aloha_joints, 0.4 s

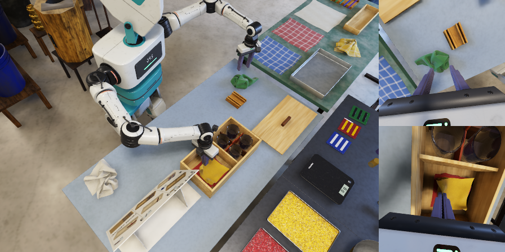R joints 92 27 -104 74 -92 74 -29, 583 -174 56, 13 -3 -99, 97 -22 13, 3. L joints 112 66 -113 84 99 -88 -15, 482 447 157, 1 0 -100, -53 -85 0, 52. Torso joints 369. Base. Camera 757 -686 1211, -26 48 -84, 85 53 4
[1.962, 1.145, -1.977, 1.472, 1.735, -1.533, -0.270, 0.41, 1.598, 0.474, -1.817, 1.300, -1.600, 1.289, -0.503, 0.02, 0.369, 0.000, 0.000, 0.000]

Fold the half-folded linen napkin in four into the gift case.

[1.962, 1.145, -1.977, 1.472, 1.735, -1.533, -0.270, 0.41, 1.574, 0.485, -1.816, 1.326, -1.576, 1.297, -0.494, 0.00, 0.369, 0.000, 0.000, 0.000]
